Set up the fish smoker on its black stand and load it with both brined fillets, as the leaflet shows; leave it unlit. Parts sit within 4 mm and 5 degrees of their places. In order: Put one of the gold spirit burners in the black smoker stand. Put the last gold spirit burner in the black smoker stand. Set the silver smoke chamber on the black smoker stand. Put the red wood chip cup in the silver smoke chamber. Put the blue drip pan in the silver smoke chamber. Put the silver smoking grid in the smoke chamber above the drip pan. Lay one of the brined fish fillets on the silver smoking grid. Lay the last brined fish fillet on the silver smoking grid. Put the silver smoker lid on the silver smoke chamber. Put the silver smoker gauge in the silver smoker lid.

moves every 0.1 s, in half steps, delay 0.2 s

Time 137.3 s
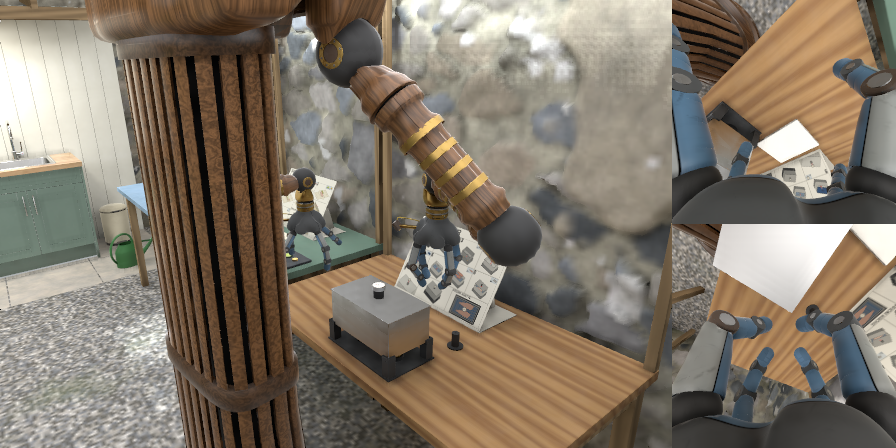C519 R565646558499600501593500537053t500464679i537500679m500537679r464500678e575577454 L473665647500600500433500574173t500596679i645500659m500404678r354500657e379597600

hold
R498500498
R496500499
hold
hold
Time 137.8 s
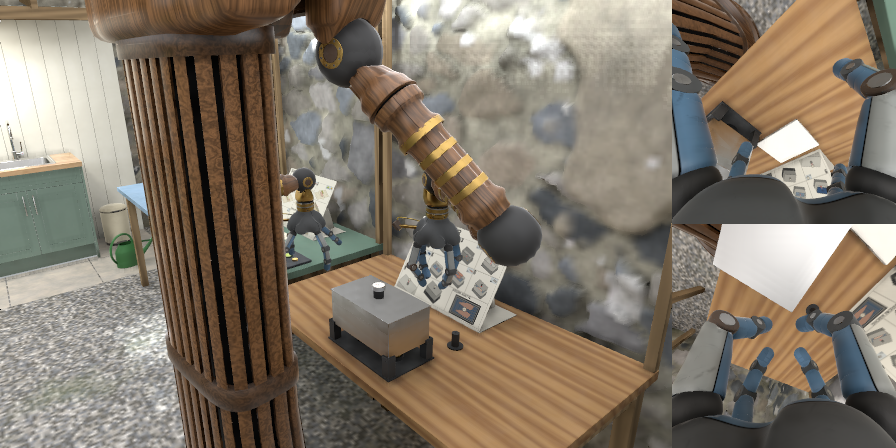C519 R565646558500600500593500537053t500464679i537500679m500537679r464500678e575577454 L473665647500600500433500574173t500596679i645500659m500404678r354500657e379597600

hold
hold
hold
hold
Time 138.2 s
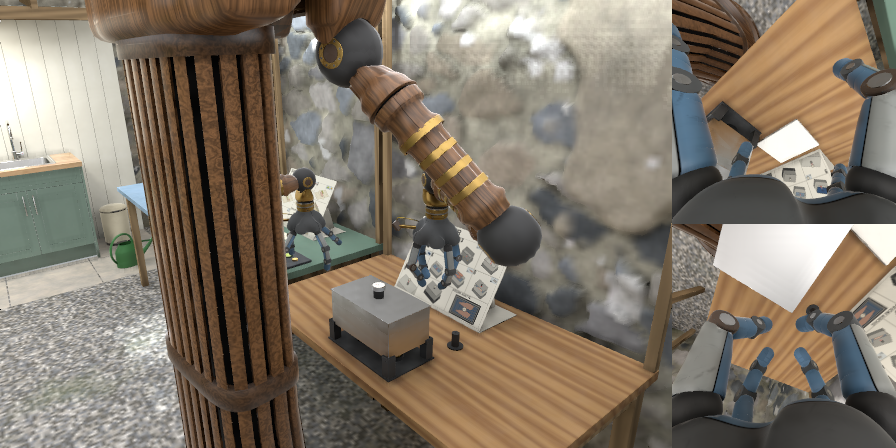C519 R565646558500600500593500537053t500464679i537500679m500537679r464500678e575577455 L473665647500600500433500574173t500596679i645500659m500404678r354500657e379597600

hold
hold
hold
hold
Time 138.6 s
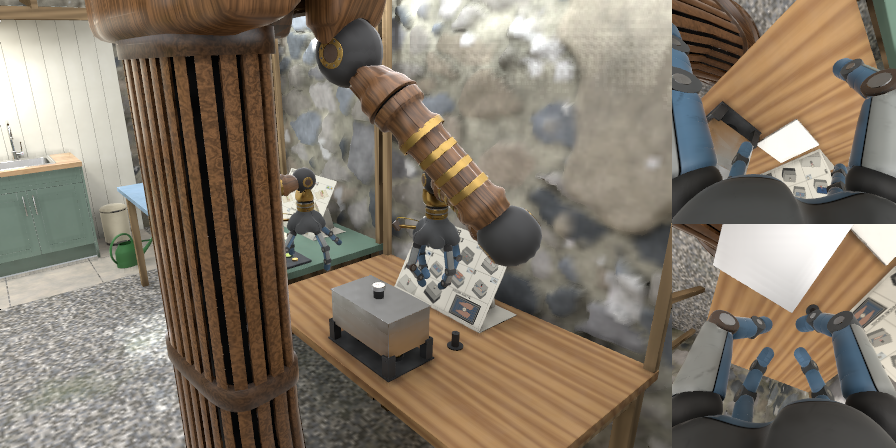C519 R565646558500600500593500537053t500464679i537500679m500537679r464500678e575577455 L473665647500600500433500574173t500596679i645500659m500404678r354500657e379597600

done
